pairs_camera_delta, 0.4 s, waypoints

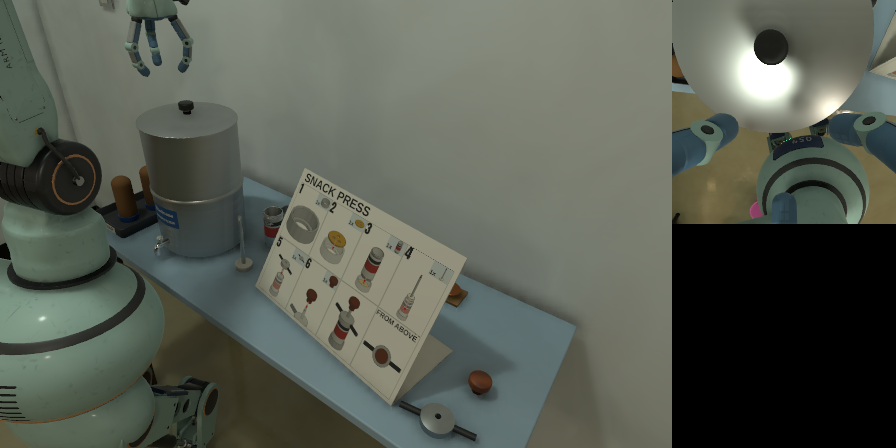R -356 -326 927, -3 83 56, 49 50 -71, 65, tips 0 -41 147, 35 20 147, -35 21 147. Base. Camera 727, 4 -83 -56

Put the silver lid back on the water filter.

done
